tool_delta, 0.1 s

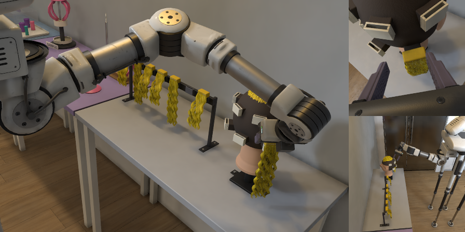R 280 483 733, -1 71 71, 100 0 1, 59. Base. Camera 739, 3 50 86, 100 -6 0

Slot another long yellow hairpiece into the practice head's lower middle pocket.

R513457491491501510500 B500500500
